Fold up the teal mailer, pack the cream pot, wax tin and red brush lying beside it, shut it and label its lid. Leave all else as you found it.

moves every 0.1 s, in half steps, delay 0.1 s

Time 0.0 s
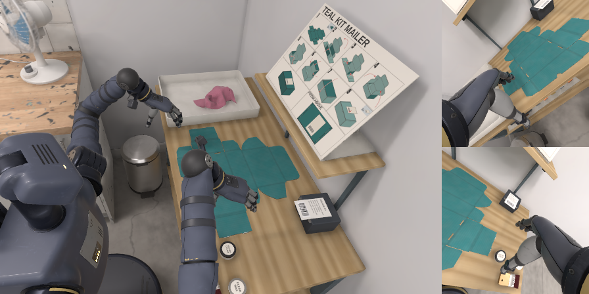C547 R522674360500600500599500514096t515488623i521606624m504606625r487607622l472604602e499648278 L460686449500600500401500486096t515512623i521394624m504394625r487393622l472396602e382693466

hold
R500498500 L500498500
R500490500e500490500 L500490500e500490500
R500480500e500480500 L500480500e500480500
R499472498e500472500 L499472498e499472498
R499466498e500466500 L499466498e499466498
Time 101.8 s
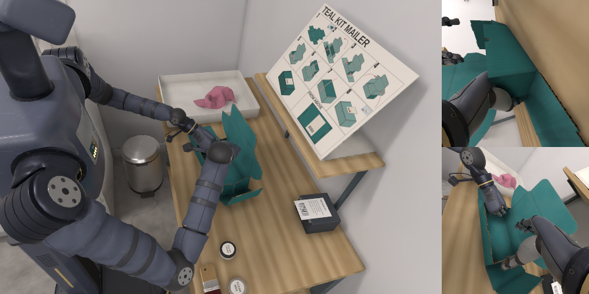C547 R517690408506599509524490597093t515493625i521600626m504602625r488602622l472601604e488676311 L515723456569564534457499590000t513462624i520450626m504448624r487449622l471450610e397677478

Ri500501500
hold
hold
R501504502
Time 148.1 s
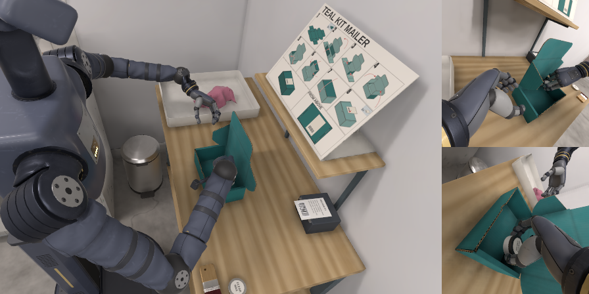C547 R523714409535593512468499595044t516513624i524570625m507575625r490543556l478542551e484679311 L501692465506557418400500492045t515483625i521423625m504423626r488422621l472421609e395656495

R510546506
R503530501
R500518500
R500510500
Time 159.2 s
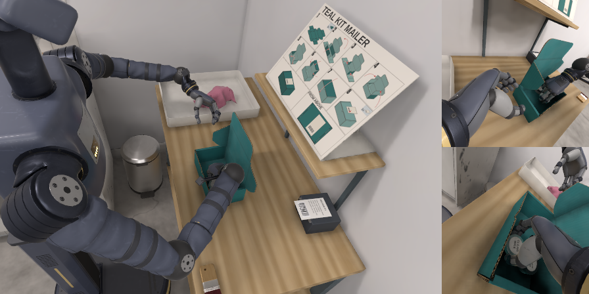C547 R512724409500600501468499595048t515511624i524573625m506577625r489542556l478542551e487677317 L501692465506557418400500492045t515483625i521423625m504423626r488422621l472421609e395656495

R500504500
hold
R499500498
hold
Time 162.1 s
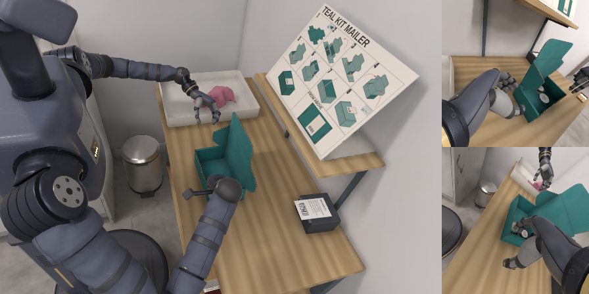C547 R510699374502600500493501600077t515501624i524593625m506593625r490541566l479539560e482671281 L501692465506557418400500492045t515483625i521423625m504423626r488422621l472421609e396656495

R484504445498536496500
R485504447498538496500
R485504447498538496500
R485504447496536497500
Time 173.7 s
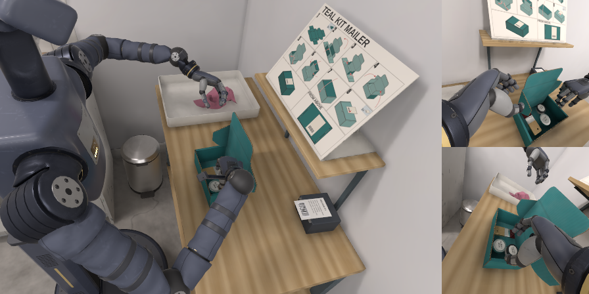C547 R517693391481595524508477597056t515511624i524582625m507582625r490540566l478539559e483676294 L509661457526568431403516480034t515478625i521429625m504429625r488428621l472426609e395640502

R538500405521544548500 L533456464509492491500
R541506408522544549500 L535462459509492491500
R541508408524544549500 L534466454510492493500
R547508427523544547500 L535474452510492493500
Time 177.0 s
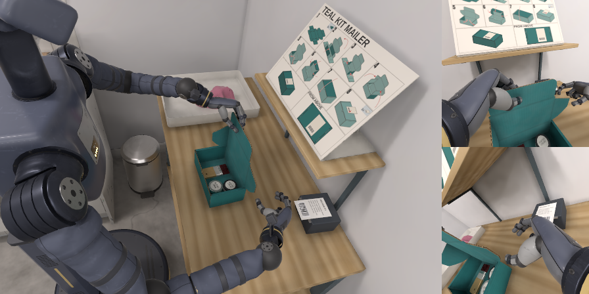C547 R557696377469534589595500533056t515511624i524582625m507582625r490540566l478539559e475683295 L529666429548573451412538471001t515462625i521445627m504447626r488442621l472443609e419667486

R508498507 Lt502478490i499513494m501504497r500509500
R507500505500502500500 Lt504465481i498519490m501507495
R504500503 Lt505464479i498522489m501509495
Lt504465480i497523488m501511494r501505497l500502500
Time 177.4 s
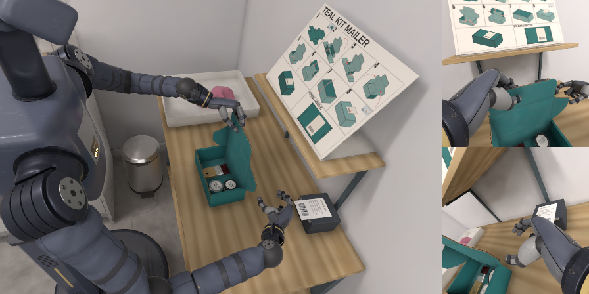C547 R558695379470534589595500531056t515511624i524582625m507582625r490540566l478539559e476682296 L529666429548573451412538471000t516459624i523445626m504448625r488450622l472449609e420667486

Lr501506497l501503499
Li498524488
Lr500504498
hold
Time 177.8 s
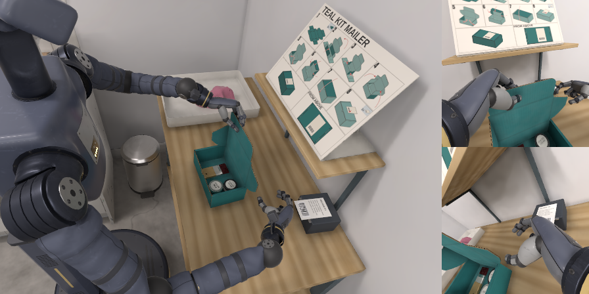C547 R558695379471534589595500531056t515511624i524582625m507582625r490540566l478539559e476682297 L529666429548573451412538471000t517458624i521445626m507448625r488452621l473452609e420667486

L500498500
L500496500
hold
hold
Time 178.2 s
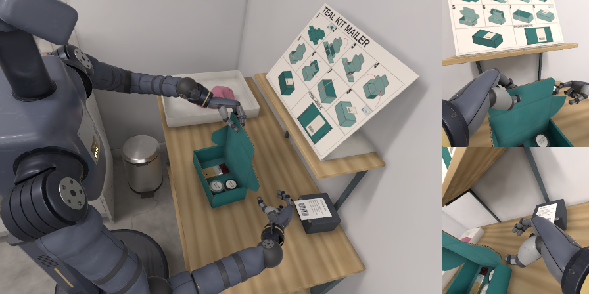C547 R558695379471534589595500531056t515511624i524582625m507582625r490540566l478539559e476682297 L529666429548573451412538471000t517458624i520445626m507448625r487452621l473452609e420666486

hold
R506500524500496500500 L499502498
R509498547500492500500 L500506500
R497498558500488500500
R479500554500486500500
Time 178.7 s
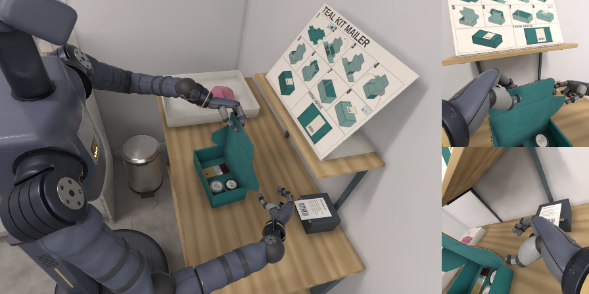C547 R559695385467534588594500535056t514511624i524582625m507582625r490540566l478539559e480681302 L529666429548573452412538471000t516458624i520445626m507448625r487452621l473452609e419667486

R455504538504482503500t502501500
R439506521506478503500 L499508489498502501500
R441506516507480505500t508505501
R450504518509484504500t508508501
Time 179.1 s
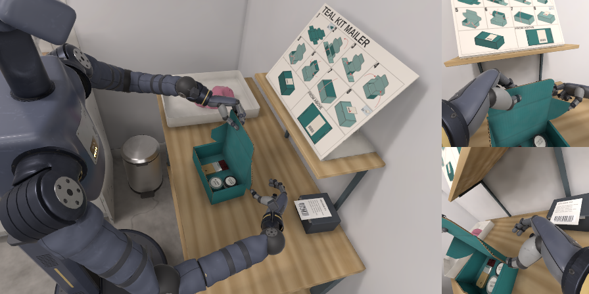C547 R551695389455532584588500547061t510506624i524582625m507582625r490540566l478539559e480681303 L529665430549573452413539471000t516458624i520445626m507448625r487452620l473452609e419666487

R457502521510486506500t508509501
R460500524510486506500
R465502528508488507500t506508500
R471500531508492507500 L500504496
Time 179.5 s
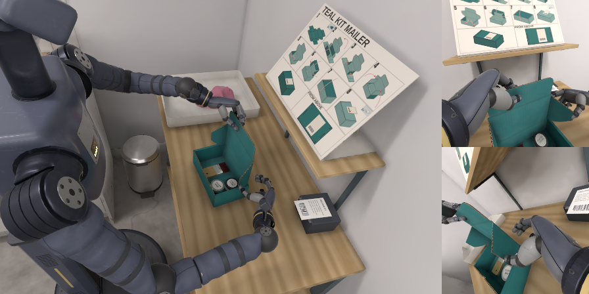C547 R540695393443524579581500558056t516511625i524582625m507582625r490540566l478539559e477684306 L529666430548573451412538471000t516458624i520445626m507448625r487452620l473452609e419667486

R478500535507494505500
R482500535507494505500t503505500i500498500
R490500524t501505500
Rt499508499i500496500m500496499r500501499l501500499
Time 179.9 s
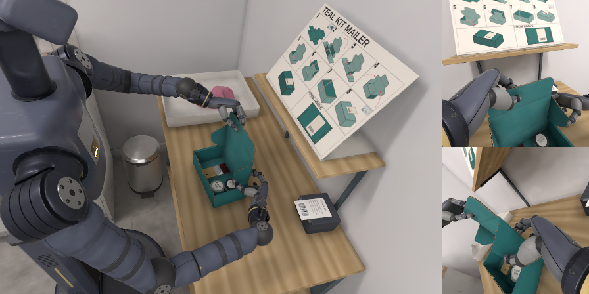C547 R536696400439518577579500562057t517511625i524584625m507583625r490540566l478539559e477685311 L529666430548573451412538471000t516458624i520445626m507448625r487452620l473452609e419667486

Rt498511499i499494500m500494499r500500497l501500497 Lt503467481i499525488m498511494
Rt498508499i500495500m500495499
Ri500495500m500495500r500500497l501500497
Rr500500497 Lm501507497r501504498
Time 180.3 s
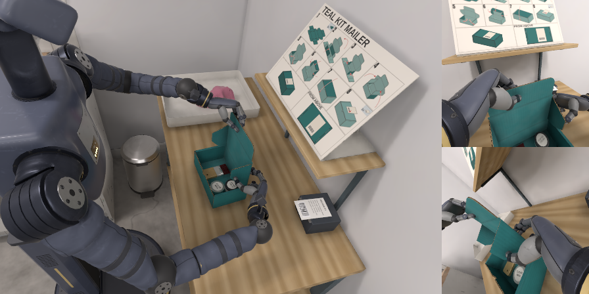C547 R536696400439518577579500562045t515519624i524580625m506579625r490540563l479539557e477685311 L529666429548573451412538471000t516458624i520445626m503449624r487452621l473452609e419667486

R496498502t500505500i500495500m500495500l500500498
R491498505t500506499r500501498l500501498
R490500507t500504500i500498500m500498500
R493500513t501505500i500496500m500496500r500502499
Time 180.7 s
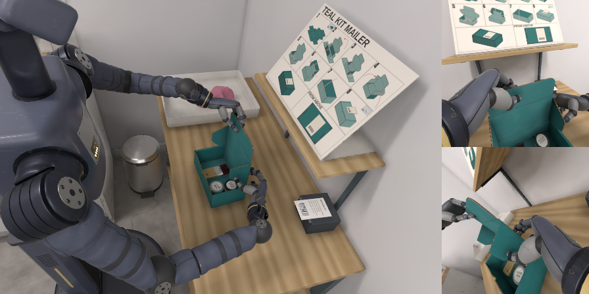C547 R535695400439518577579501562040t515521624i524577625m506576625r490540560l479540554e476685310 L529666429548573451412538471000t516458624i520445626m504448625r487451621l473452609e419666486

R495500516r500501500
R498500517i500495499m500496499l500500501
R500500516 Lt502467481m501508496l502501499
R501500515t500506499i500496500m500496500
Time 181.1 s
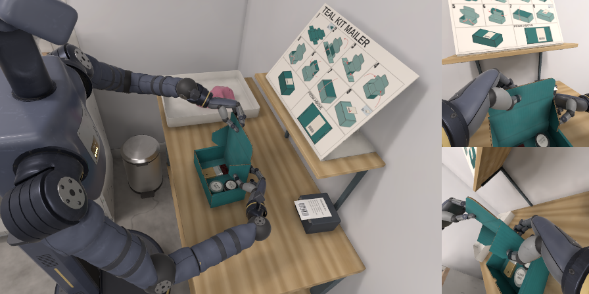C547 R535695403439518577579501562036t515523624i524574625m506574625r490541560l479540554e477685313 L529666429548573451412538471000t516458624i520445626m504448625r487451621l473452609e419666486

R502500512
R503500510i500497500
R505500509t501506499i500497500m500498500
R505500509m500497499r500500501 Lt502467482i498525487
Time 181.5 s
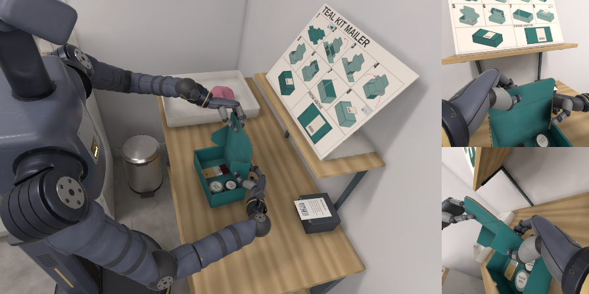C547 R535695406439518577578501562030t515526624i524571625m506570625r490541560l478540555e477684314 L529666429548573451412538471000t516458623i520445626m504448625r487451621l473452608e419667486

R506500506i500497499 Ll501500500
R505500504t500505499i500497499m500497499
R504500503t500506499i499497500m500497500r499500499l500500499
R503500501t501507499i499497500m500497500r499501498
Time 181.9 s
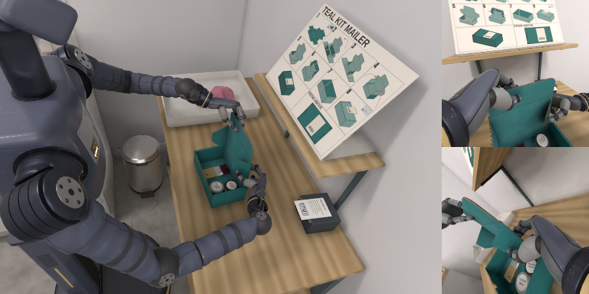C547 R536695407439518577578501562024t515528623i524567624m506567624r490541561l478540555e478684316 L529666429548573451412538471000t516458624i522445626m504448625r487451621l474451609e419667486

Rt501508499i500496500m500497500l500501498
Rt501509498i500495499m500496499r500501498
Rt501510498i500494499m500495499r500501498l501501498
Ri499494499m500494499r500501498
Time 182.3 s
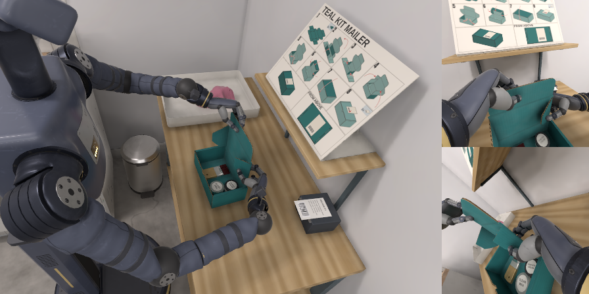C547 R537695407439518577579501562016t516533623i523565625m506564624r490542558l478541553e478684316 L529666429548573451412538471000t516458624i522446626m504448625r487451621l474451609e419667486

Rt500507498i499494499l500500499
Rt500507498i499494498m499494498r500500499l500500499
Ri500494498r500500499
Rm500495498 Li497524488l499501500
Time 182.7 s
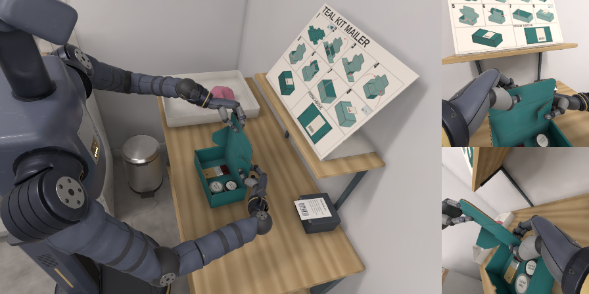C547 R537695407439518577579500562008t516538622i523561624m506561624r490543557l478542551e478684316 L529666429548573451412538471000t516459624i522446626m504448625r487451621l474451609e419667486

Ri500495499
Ri499495499m500496499
Rt500505499 Lt501467482i498525487r501505498l501502499
Ri499495499m500495499 L493502499504498491500t500470485i498523489m500507497
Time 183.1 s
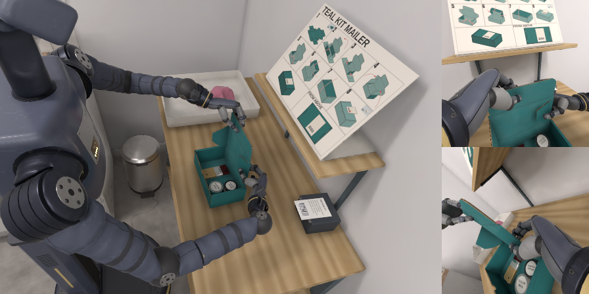C547 R537695407439518577579501562006t516539622i523560624m506560624r490543556l478542551e478684316 L529666429548573451412538471000t516458624i521446626m504448625r487451621l473451609e419667486

L473502492509498470500t500473486i498522489m500506497
Rt499504499m500496499 L461506487514498454500t499474488i498521490m500505498
Rt499500500i500499500m500499500 L460510485517498448500t499475488i497520491m500504498r501504498
Rt499499500i501501501m499500500r500500501l500500501 L468516487519500447500t499476489i498519491
